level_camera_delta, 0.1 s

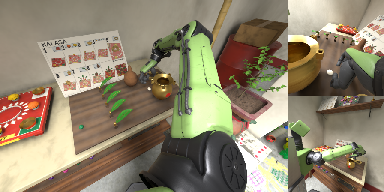R 28 426 533, 11 94 -32, -95 1 -30, 14, tips 17 26 106, 17 68 108, 6 44 74, -10 40 66. Base. Head -50 45. Camera 1230, 0 71 71, 100 0 0

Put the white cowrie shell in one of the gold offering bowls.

R501504497500500500501t500500500i500500500m500500500r500500500 B500500500
